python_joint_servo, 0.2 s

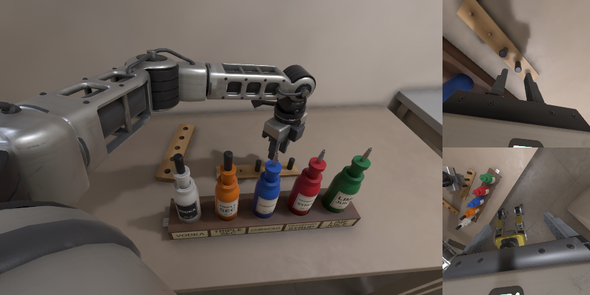R joints 158 27 -125 84 -34 103 -136, 372 -159 1302, 0 0 -100, 0 -100 0, 110. L joints 77 28 -88 71 -100 83 -61, 535 165 871, -1 0 -100, 97 -25 -1, 36. Torso joints 430. Base. Head 36 45. Camera 106 48 1306, 57 42 -71, 59 -81 0
right.servo_j([2.758, 0.471, -2.184, 1.462, -0.597, 1.790, -2.378])
right.gripper.move(0.110)
left.servo_j([1.337, 0.490, -1.528, 1.231, -1.737, 1.446, -1.073])
left.gripper.move(0.036)
torso.move(0.430)
base.move(0.000, 0.000, 0.000)
head.move(0.629, 0.785)

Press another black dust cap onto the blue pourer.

right.servo_j([2.758, 0.472, -2.185, 1.462, -0.597, 1.790, -2.378])
left.servo_j([1.318, 0.476, -1.534, 1.202, -1.751, 1.415, -1.085])
head.move(0.627, 0.784)
